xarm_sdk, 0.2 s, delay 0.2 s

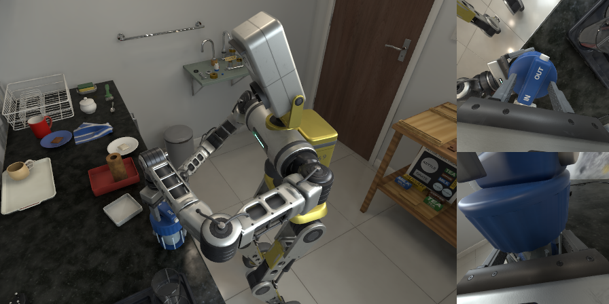R 450 51 54, 33 91 -26, 94 -35 0, 91. L 447 46 168, 0 0 -100, 76 65 0, 64. Base. Camera 418 653 872, -23 -74 -64, -95 30 -1
right.set_servo_cartesian([449.6, 50.9, 53.9, -179.7, -74.9, 69.4])
right.set_gripper_position(701)
left.set_servo_cartesian([446.9, 46.3, 167.8, -179.8, -0.2, 130.7])
left.set_gripper_position(497)
base.move(0.0, 0.0, 0.0)

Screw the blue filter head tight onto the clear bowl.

right.set_servo_cartesian([448.7, 50.9, 53.9, -179.7, -74.8, 65.3])
right.set_gripper_position(627)
left.set_servo_cartesian([446.1, 45.4, 189.6, -179.8, 0.0, 185.4])
